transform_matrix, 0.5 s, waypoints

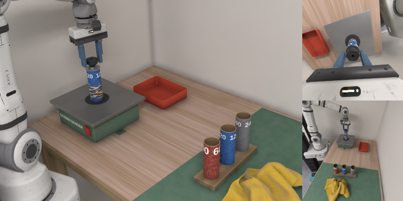R 444 -1 231, -1 0 -100, -87 50 0, 46. Camera -553 -755 773, 76 42 -50, 45 -89 -6
matrix: -0.500 -0.866 -0.005 0.444 -0.866 0.500 0.000 -0.001 0.003 0.004 -1.000 0.231; gripper: 0.046

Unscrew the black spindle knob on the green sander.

matrix: -0.965 -0.263 -0.004 0.443 -0.263 0.965 0.005 -0.001 0.002 0.006 -1.000 0.231; gripper: 0.027
